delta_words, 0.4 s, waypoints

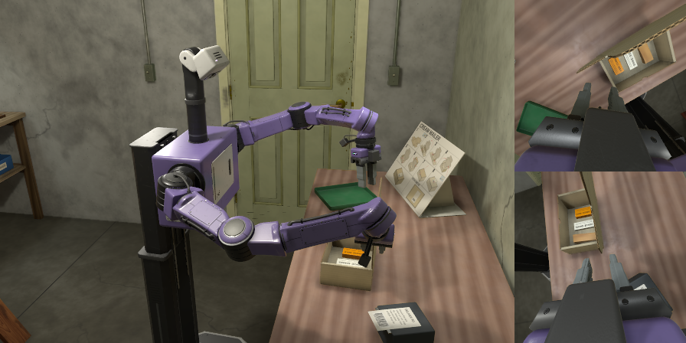R 295 703 1156, 15 77 62, 96 3 -27, 35. L 350 670 1512, 5 99 -16, -84 -4 -55, 34. Base. Camera 1736, -1 38 93, 100 3 0

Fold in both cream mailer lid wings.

R right 0 L right 33 up 9 near 7 tipnear 4 cw 36 tipright 2 B500500500
